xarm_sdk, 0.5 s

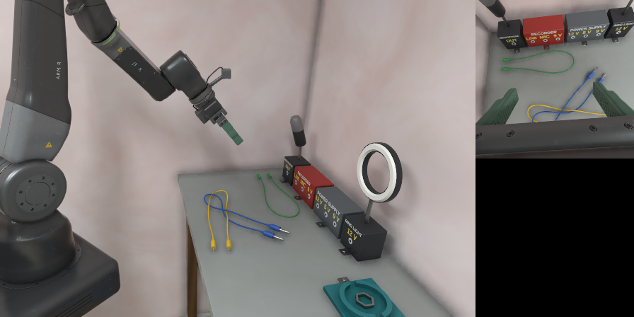R 562 -129 1070, 49 -42 -77, -65 -76 0, 110. Base. Camera -183 -654 1373, 77 52 -39, 58 -81 6
arm.set_servo_cartesian([562.5, -128.7, 1070.3, 179.7, -40.0, -40.3])
arm.set_gripper_position(850)
base.move(0.0, 0.0, 0.0)

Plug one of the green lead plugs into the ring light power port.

arm.set_servo_cartesian([562.4, -129.1, 1037.4, 179.8, -40.0, -40.4])
base.move(0.0, 0.1, 0.0)
